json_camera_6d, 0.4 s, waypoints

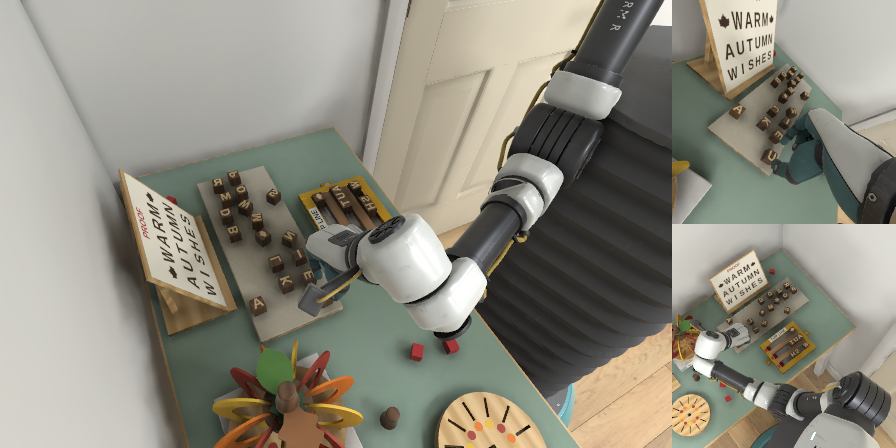R -16 90 612, -8 62 78, -56 -67 48, 14, tips 15 26 124, 15 68 125, 6 43 74, -10 41 66, -22 39 59. Base. Camera 597, 8 -63 -78
{"arm": {"position": [-0.016, 0.090, 0.612], "rotation": [-0.821, 0.401, -0.405, -0.565, -0.671, 0.481], "gripper": 0.014, "thumb": [0.015, 0.026, 0.124], "index": [0.015, 0.068, 0.125], "middle": [0.006, 0.043, 0.074], "ring": [-0.010, 0.041, 0.066], "little": [-0.022, 0.039, 0.059]}, "base": [0.000, 0.000, 0.000]}

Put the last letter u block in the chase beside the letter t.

{"arm": {"position": [-0.017, 0.094, 0.612], "rotation": [-0.838, 0.381, -0.391, -0.540, -0.683, 0.492], "gripper": 0.014, "thumb": [0.015, 0.026, 0.124], "index": [0.015, 0.067, 0.125], "middle": [0.006, 0.043, 0.074], "ring": [-0.010, 0.041, 0.065], "little": [-0.021, 0.039, 0.059]}, "base": [0.000, 0.000, 0.000]}
